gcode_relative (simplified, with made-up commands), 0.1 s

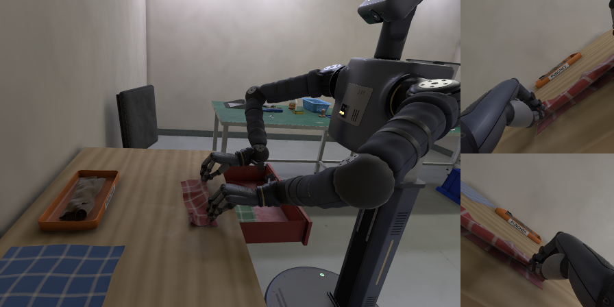R 547 -125 833, 63 6 -77, 77 7 63, 0, tips 15 41 125, 22 51 126, 3 49 126, -12 47 122, -27 49 109. L 544 91 833, 63 -8 -78, -77 9 -63, 0, tips 15 -40 125, 22 -53 126, 4 -51 126, -13 -47 122, -28 -49 109. Base. Camera 650 769 1279, -19 -91 -36, -98 17 9

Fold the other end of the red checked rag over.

T1 G91 G1 X-0.2 Y0.2 Z-2.5 A-0.2 B-0.3 C0.0 S0.0
T2 G91 G1 X0.2 Y0.1 Z-2.4 A-0.1 B-0.3 C0.0 S0.0
